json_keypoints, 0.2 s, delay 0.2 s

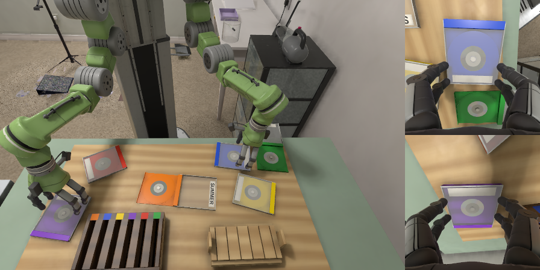R 427 -478 41, 16 -12 -98, 63 78 0, 93, tips 18 -54 147, 18 55 147, -18 53 147, -18 -53 147. L 558 115 40, -8 -10 -99, -77 64 0, 89, tips 18 53 146, 18 -52 147, -18 -54 147, -18 54 147. Base. Camera 863 -283 662, -55 38 -75, 53 85 4
{"right": {"points": [407.8, -462.5, 158.2, 391.0, -521.6, 40.6, 462.2, -433.4, 40.8], "thumb": [18.2, -54.3, 147.1], "index": [18.4, 55.1, 147.5], "middle": [-18.4, 52.7, 147.0], "ring": [-18.4, -53.0, 146.8]}, "left": {"points": [568.4, 127.3, 159.1, 516.2, 150.3, 40.2, 600.3, 80.5, 40.0], "thumb": [18.3, 52.9, 146.5], "index": [18.4, -52.4, 146.8], "middle": [-18.4, -53.7, 146.8], "ring": [-18.4, 54.4, 147.1]}, "base": [0.0, 0.0, 0.000]}

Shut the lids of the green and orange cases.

{"right": {"points": [420.1, -474.6, 175.1, 401.5, -537.2, 57.7, 477.5, -443.1, 57.7], "thumb": [18.2, -58.3, 146.8], "index": [18.4, 59.1, 147.5], "middle": [-18.4, 58.2, 146.9], "ring": [-18.4, -58.0, 146.7]}, "left": {"points": [563.6, 123.3, 176.6, 507.2, 149.3, 57.6, 599.6, 72.5, 57.7], "thumb": [18.3, 58.0, 146.3], "index": [18.4, -57.8, 146.6], "middle": [-18.4, -58.7, 146.6], "ring": [-18.4, 59.0, 147.0]}, "base": [0.0, 0.0, -0.001]}
